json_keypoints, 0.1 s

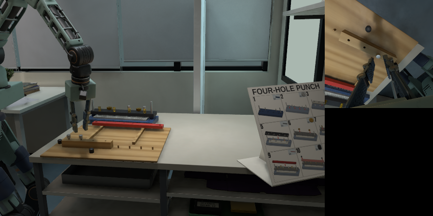R 440 -212 98, -14 22 -97, -85 -53 0, 28. Base. Camera 684 -1317 439, 6 97 -25, 100 -7 -2
{"arm": {"points": [455.8, -238.2, 213.7, 459.8, -199.1, 97.8, 419.2, -224.3, 97.8]}, "base": [0.0, 0.0, 0.000]}

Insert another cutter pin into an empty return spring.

{"arm": {"points": [454.9, -235.6, 201.7, 458.8, -196.4, 85.8, 418.2, -221.6, 85.8]}, "base": [-0.1, 0.0, 0.000]}
